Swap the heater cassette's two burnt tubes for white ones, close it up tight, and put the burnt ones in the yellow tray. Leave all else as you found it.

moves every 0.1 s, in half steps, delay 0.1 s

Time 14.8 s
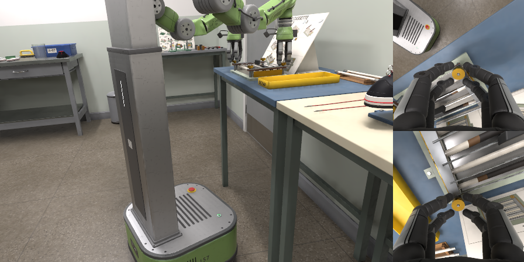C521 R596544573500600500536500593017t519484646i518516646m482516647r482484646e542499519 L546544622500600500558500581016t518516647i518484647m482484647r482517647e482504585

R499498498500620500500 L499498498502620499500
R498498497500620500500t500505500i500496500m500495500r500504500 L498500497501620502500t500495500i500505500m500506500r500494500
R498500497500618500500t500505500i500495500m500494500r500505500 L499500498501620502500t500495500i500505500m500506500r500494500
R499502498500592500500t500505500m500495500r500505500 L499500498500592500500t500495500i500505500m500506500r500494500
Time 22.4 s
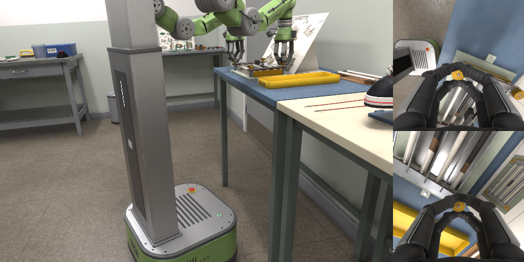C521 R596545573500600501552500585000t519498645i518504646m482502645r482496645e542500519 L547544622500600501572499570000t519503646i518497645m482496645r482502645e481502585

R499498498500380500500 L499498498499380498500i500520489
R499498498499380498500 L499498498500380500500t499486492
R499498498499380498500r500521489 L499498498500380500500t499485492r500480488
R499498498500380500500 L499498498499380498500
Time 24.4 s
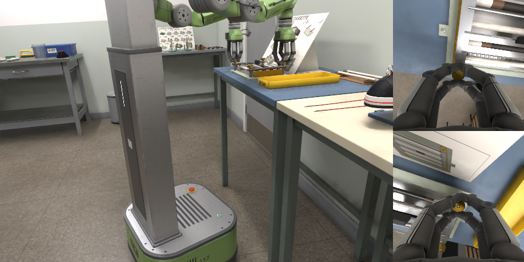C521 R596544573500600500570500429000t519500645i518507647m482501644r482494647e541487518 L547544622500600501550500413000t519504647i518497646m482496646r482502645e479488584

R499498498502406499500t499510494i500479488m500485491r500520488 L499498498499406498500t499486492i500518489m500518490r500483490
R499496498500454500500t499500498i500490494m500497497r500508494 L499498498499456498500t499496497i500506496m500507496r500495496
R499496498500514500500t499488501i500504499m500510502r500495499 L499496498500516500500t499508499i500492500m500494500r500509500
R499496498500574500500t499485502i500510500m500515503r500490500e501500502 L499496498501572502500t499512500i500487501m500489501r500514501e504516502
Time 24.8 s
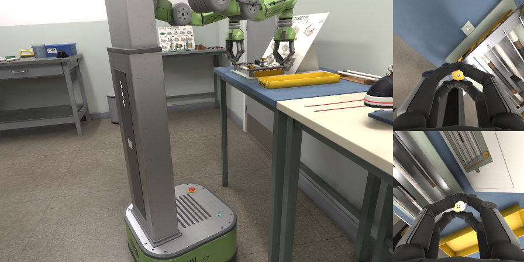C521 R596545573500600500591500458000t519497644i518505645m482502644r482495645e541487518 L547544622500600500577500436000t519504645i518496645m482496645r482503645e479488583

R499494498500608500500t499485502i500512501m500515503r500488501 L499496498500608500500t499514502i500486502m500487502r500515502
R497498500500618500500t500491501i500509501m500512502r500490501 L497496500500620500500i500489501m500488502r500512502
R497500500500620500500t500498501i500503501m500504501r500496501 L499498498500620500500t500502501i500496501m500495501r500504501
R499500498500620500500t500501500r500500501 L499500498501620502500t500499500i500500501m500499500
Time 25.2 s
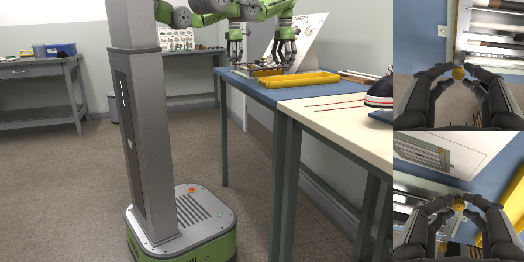C521 R596544573500600500529500404018t518483647i518516646m482518647r482483646e541489518 L546544622500600500504500400019t518517647i518482647m482482647r482518647e480492584

R499498498500620500500m500498500e500478500 L499500498501620502500i500502500m500502500r500498500e505526504
R499498498501620502500 L499500498500620500500
R499498498500620500500 L499498498500620500500
R499500498500620500500 L497500500500618500500
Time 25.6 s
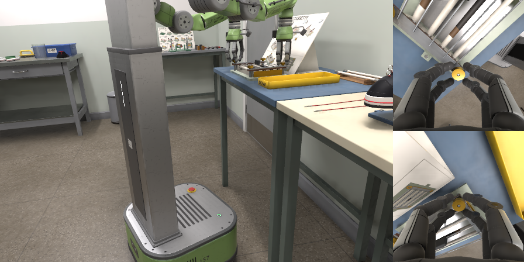C521 R596544573500600500443500418016t518484647i518516647m482516647r482484647e541488518 L546544622500600501424500435016t518516647i518484647m482484647r482516647e480497584

R497498500500620500500 L499498498500618500500
R499500498500620500500 L499500498501620502500
R499500498500620500500e502508503 L499498498501620502500e508524504
R499498498500620500500 L499498498500620500500
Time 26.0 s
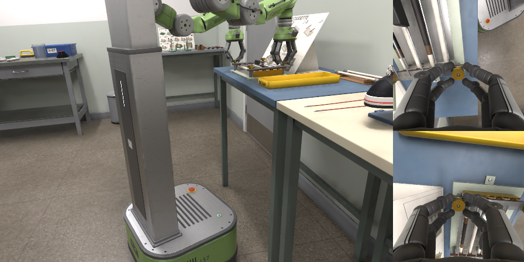C521 R596544573500600500400500493016t518484647i518516647m482516647r482484647e541491518 L547544622500600501402500518016t518516647i518484647m482484647r482516647e481500585

R498498497501620502500 L499498498500620500500
R499498498501620502500 L499498498501620502500
R499500498500620500500 L499500498501620502500
R499498498500620500500 L499500498500618500500e502498499
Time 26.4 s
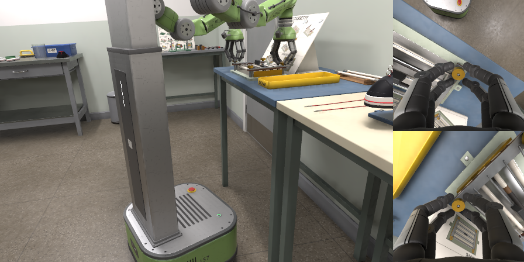C521 R596544573500600500432500573016t518484647i518516647m482516647r482484647e541495519 L547544622500600500453500588016t518516647i518484647m482484647r482516647e482504585

R499498498500620500500 L499498498500618500500
R499498498500618500500 L497498500501620502500e500496500
R497500500501620502500 L499498498503620500500
R499498498501620502500 L499500498500620500500e500500500
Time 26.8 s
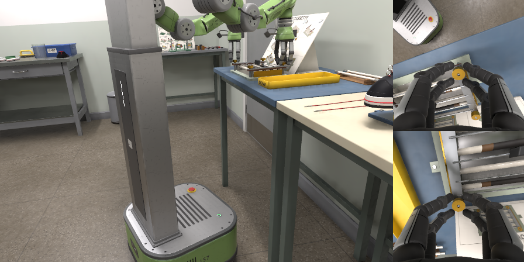C521 R596544573500600500515500599016t518484647i518516647m482516647r482484647e542498519 L546544622500600500539499592016t518516647i518484647m482484647r482516647e482504585

R499498498500620500500t500505500i500494500m500494500r500506500 L499498498500620500500t500495500i500505500m500505500r500495500
R499498498500620500500 L497498500501620502500e500498500
R499500498500618500500t500505500i500494500m500494500r500506500 L499498498502620499500t500495500i500505500m500505500r500495500
R499500498500618500500t500505500i500494499m500494499r500506499 L499502498500620500500t500495500i500505500m500506500r500495500
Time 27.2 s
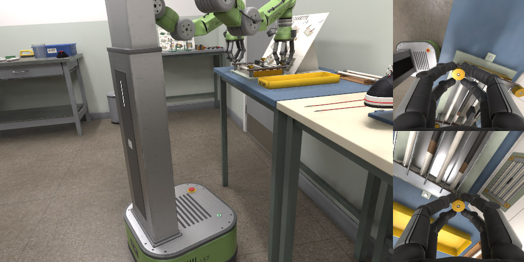C521 R596544573500600500586500551006t518489647i518511647m482511647r482489647e543501520 L546544622500600500596500527007t518511647i518488647m482489647r482511647e482504585

R499500498500592500500t500505500i500494500m500494500r500506500 L499500498500592500500t500495500i500505500m500505500r500495500
R499500498502546499500t501500500i500497500m500497500r500503500 L499500498500546500500t500495500i500505500m500506500r500495500
Rt500506497i500491496m500490496r500510496 Lt500498499i500502499m500502499r500498499
Rt500512494i500483491m500482491r500518491 Lt500494497i500509496m500510496r500491496
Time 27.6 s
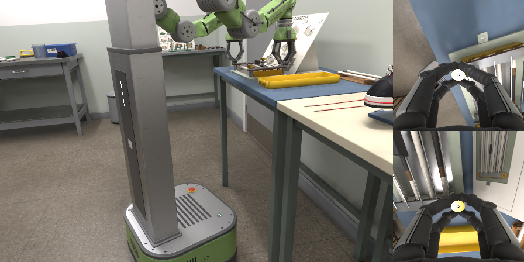C521 R596544573501600500599499510000t519492646i518506647m482507647r482493647e543502520 L547544622500600500599500485000t518507647i518492647m482493647r482508647e483505585

Lt500490495i500515492m500515492r500485492
Lt500489495i500516492m500516492r500484492
Lt500489495i500517492m500516492r500484492
Rt500511495 L499500498t500490495i500516492m500515492
Ri500484492m500483491r500517491
Rm500482491
Rt500511495
hold
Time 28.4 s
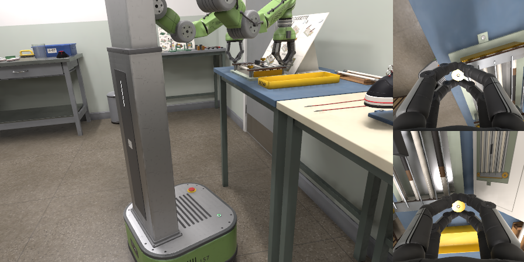C521 R596544573500600500599499511000t519494646i518505646m482506647r482495646e542502520 L547544622500600500599500485000t519504646i518493646m482495646r482506646e483506585

R499498498500492500500 L499500498502492499500m500514493r500485493
R499498498500452500500 L499500498500450500500t500491496i500515493r500486493
R499498498500406500500m500483491 L499500498500406500500t500492496i500514494m500513494r500486494
R499498498500384500500m500485492 L499498498500386500500t500493497
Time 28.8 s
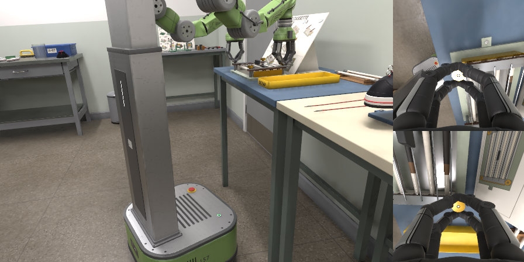C521 R596544573500600501589500545000t519496645i518503645m482503645r482497645e542501520 L547544622500600500598500521000t519503645i518497645m482497645r482503645e482504585

R497498500500382500500t499510495i500484491m500484491r500517491 L499498498500382500500t499492496i500513493m500514493r500487494
R499498498500380500500 L499498498500380500500t499490495i500515492m500516492r500486493
R499498498500380500500 L499498498500380500500t499489494i500516492m500517491r500485492
R499498498499380498500i500484492 L499498498500380497500
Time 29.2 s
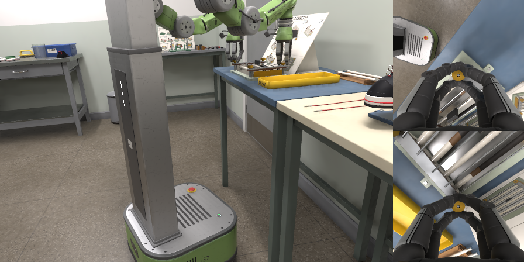C521 R596544573500600501522500598000t519497645i518503645m482503645r482497645e542499519 L547544622500600500546500589000t519503646i518497645m482496646r482503645e481500585

R499498498500380497500r500516491e496480498 L499498498500378497500i500515492e496492498
R499498498500380500500m500484492 L499498498500380500500
R499498498500380500500 L499500498498380501500
R499498498500380500500 L497500500500380500500
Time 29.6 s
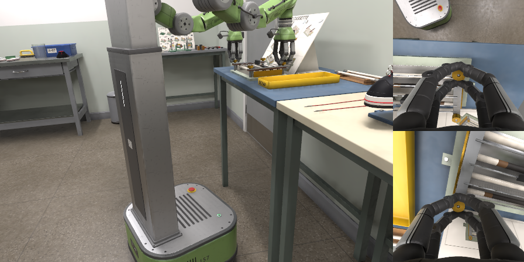C521 R596544573500600500437500578000t519497645i518503645m482502645r482496645e542495519 L547544622500600500458500591000t519504646i518497645m482496646r482503645e481496584

R499498498502380499500 L497498500499380498500
R499498498502380499500 L499498498499380498500
R499498498499380498500 L499500498500380500500
R499500498499380498500 L499500498500380500500t499489495
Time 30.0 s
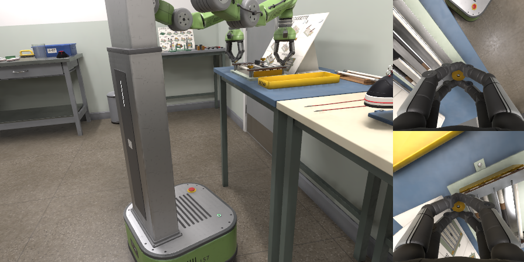C521 R596544573500600500400500500000t519497645i518503646m482502646r482497645e541492519 L547544622500600500403500525000t519504646i518497645m482496646r482502645e480492584

R499500498500380500500 L499500498499380498500
R499498498502380499500e501494502 L499500498499380498500e499488498
R499500498502380499500 L498500497500380500500
R499500498500380500500 L498500497500380500500e500502500
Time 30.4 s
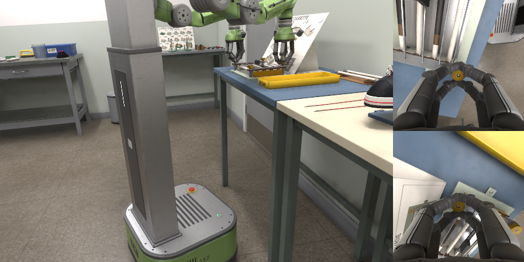C521 R596544573500600500437500422000t519497645i518504646m482503646r482496645e541490518 L547544622500600500420500440000t519504646i518497645m482496646r482502645e479488584

R499500498500380500500r500517492 L499500498500380500500
R499500498502380499500 L499500498499380498500e501502502
R499500498502380499500e499494498 L499500498499380498500e500504500
R499500498499378498500e500502500 L499500498500380500500e501504502
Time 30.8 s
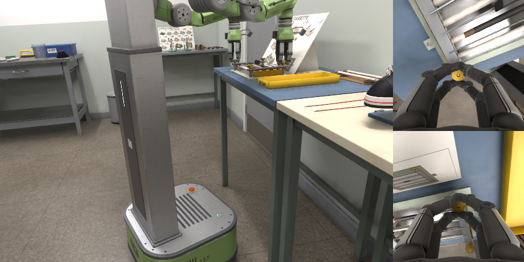C521 R596544573500600501522501402000t519497645i518503646m482502646r482497646e541487518 L547544622501600500497500400000t519504646i518497645m482495646r482502645e479489584

R500500500499380498500e501506502 L499500498500380500500e503504500
R500500500500380500500 L499500498500380500500
R499500498500388500500 L499500498500388500500e500494500
R499498498500430500500t499504498i500490495m500491495r500511494 L499498498500430500500t499494496i500509495m500511494r500493496
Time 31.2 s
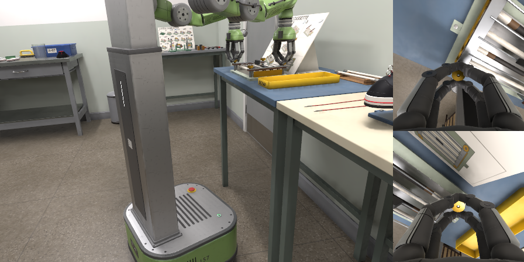C521 R596544573500600500589500454000t519497645i518503646m482502645r482496646e541486518 L547544622500600500575500433000t519504646i518497645m482495646r482502645e480488584

R497498500500482500500t499494500i500503499m500504499r500498498 L499498498500482500500t499504499i500496500m500499499r500505500
R497498500500544500500t500488502i500512501m500513501r500489500 L499498498502546499500t499511500i500488501m500490500r500513502
R497496500500594500500t500487502i500514502m500514502r500487502 L499496498502594499500t500512501i500486502m500488501r500514502
R499496498500618500500t500489502i500514502m500513502r500486502 L499496498500616500500t500511501i500486502m500487501r500514502
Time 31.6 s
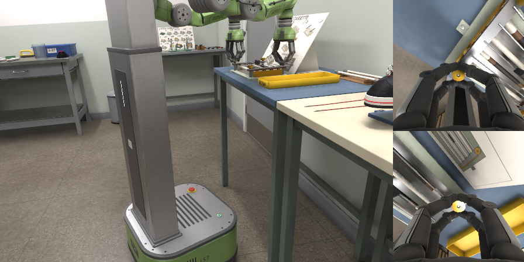C521 R596544573500600500575500434008t519487646i518511646m482512646r482489646e541487518 L547544622500600501556500417008t518513646i518489646m482489646r482511646e479489583

R499498498500620500500t500496500m500506501r500492501 L499498498500620500500t500504500i500493501m500493501r500506501
R500500500500620500500t499500500i500502500m500501500r500498500e502508503 L497500500501620502500t500500501i500499500m500498500r500501500e505524504
R499500498502620499500t500501500i500499500r500501500 L499500498501620502500t500499500r500499500
R498498497500620500500t500501500i500498500 L499498498500620500500t500499500i500502500m500501500
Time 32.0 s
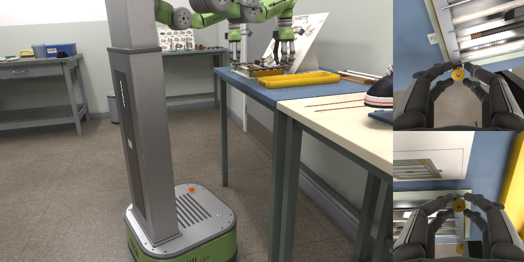C521 R596544573500600500496500400018t518484647i518518647m482517647r482483647e541490518 L546544622500600501471501404018t518517647i518483646m482483646r482517646e480493584

R499496498500620500500 L499496498500620500500
R499500498500620500500r500501500 L499500498500620500500
R499500498500620500500e500482500 L499500498501620502500e508524504
R499498498500620500500 L499498498501620502500
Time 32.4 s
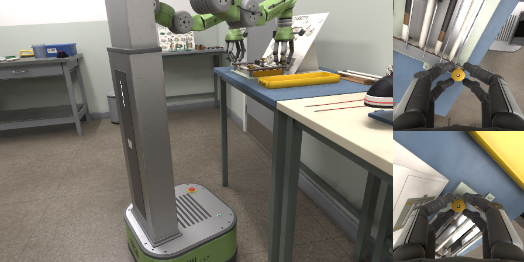C521 R596544573500600500419500441017t518484647i518516647m482516647r482484647e541491518 L546544622500600500407500463016t518516646i518484647m482484646r482516646e480497584

R499498498501620502500 L499498498500620500500
R499500498501620502500 L499500498500618500500
R499498498500620500500 L499498498500618500500
R499498498500620500500 L499498498501620502500
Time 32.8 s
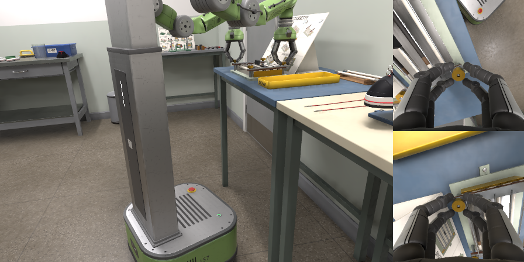C521 R596544573500600500404500526016t518484647i518516647m482516647r482484647e541493519 L547544622501600500413500549016t518516646i518484647m482484646r482516646e481501585

R499500498500618500500e504508502 L497500500501620502500e508522504
R497500500500620500500 L499500498501620502500
R497498500500620500500 L499498498500620500500e503502500
R499496498500620500500 L500496500500620500500
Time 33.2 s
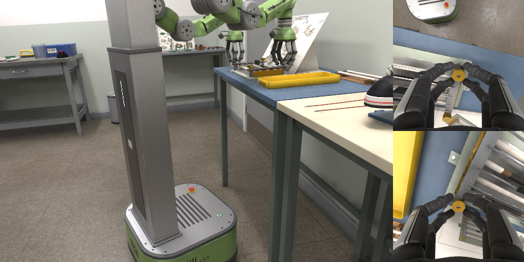C521 R596544573500600500460500592016t518484647i518516647m482516647r482484647e541496519 L547544622500600500484500599016t518516646i518484647m482484646r482516646e482504585

R499498498501620502500 L497500500501618502500e500500500
R499500498501620502500 L499498498502620499500
R499498498500620500500t500503500i500497500m500497500r500503500 L498500497500620500500t500498500i500503500m500502500r500498500e499496498
R499498498500620500500t500505500i500495500m500495500r500505500 L499498498500620500500t500495500i500505500m500504500r500496500
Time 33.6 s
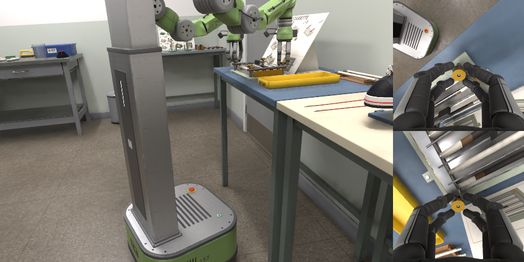C521 R596544573500600500546500589015t518484647i518516647m482516647r482485647e542499520 L547544622500600500567500574015t518516646i518485647m482484646r482516646e482504585

R499498498500620500500t500505500i500494500m500495500r500505500 L499500498501620502500r500496500
R498500497500618500500t500505500i500494500m500495500r500505500 L500498500502620499500t500495500i500505500m500504500r500496500
R499500498502610499500t500505500i500494500m500495500r500505500 L499498498502612499500t500495500i500505500m500504500r500495500
R499500498500570500500t500505500i500494500m500495500r500505500 L499498498500570500500t500495500i500505500m500504500
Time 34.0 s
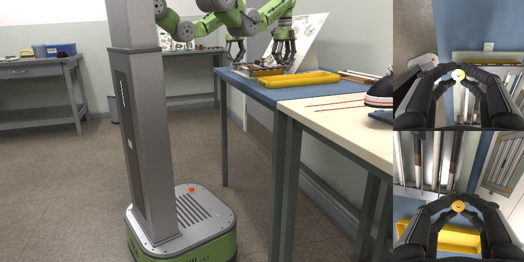C521 R596544573500600500598500522002t518491647i518509647m482510647r482490647e542502520 L547544622501600500600499496003t518509646i518490647m482489646r482511646e483506585

R499498498500526500500t500505500i500495500m500494500r500505500 L499500498500524500500t500495500i500505500m500504500r500495500
Rt500503499i500496498m500496498r500504498 L499500498500504500500t500496500i500501500m500504500r500495500
Rt500507496i500489494m500489494r500511494 Lm500505500r500495500
R499500498500492500500t500511493i500483490m500483490r500517490 L498498497500492500500t500498499i500503498m500501499r500498499
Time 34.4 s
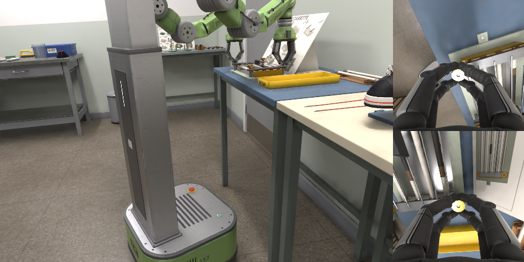C521 R596544573500600500599500510000t519493647i518506647m482507647r482494646e543502520 L547544622500600500599500485000t519506647i518492647m482492647r482507647e483506586

R499498498500450500500t500512494i500483491m500483491 L496498498500450500500t500494497i500511495m500507496r500492496
R499498498500406500500t500512494i500483491m500483491r500516492 L497500500500404500500t500490494i500517492m500514493r500486492
R499496498502384499500m500484492 L499498498500384500500t500486493i500520490m500517491r500483491
R497496500500380500500 L499496498500380500500t500488494i500516492m500515493
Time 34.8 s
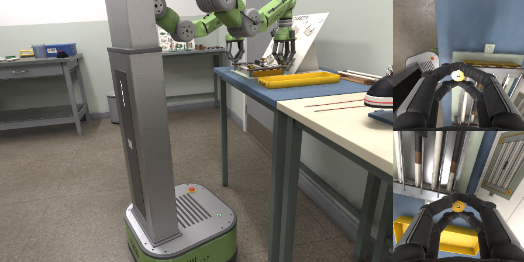C521 R596544573500600500578500563000t519497645i518503645m482503644r482497644e542501520 L547544622500600500591500542000t519504646i518497645m482496645r482502644e482504585

R499494498500380500500 L499494498502380499500
R499492498500380500500 L499494498502380499500t499488494
R499492498502380499500 L499494498499380498500
R499494498502380499500 L497494500499380498500m500515492
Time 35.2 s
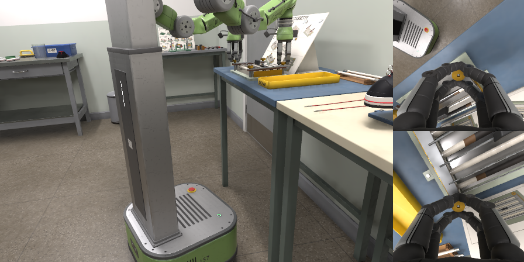C521 R596544573500600501499499600000t519497645i518503645m482503644r482496645e542498519 L547544622500600500524500597000t519504646i518497645m482495646r482502644e481499584

R498494497499380498500 L499494498500380500500
R499494498499380498500 L498494497500380500500
R499494498500380500500 L498494497500380497500
R499494498502380499500 L499496498500380497500i500517491
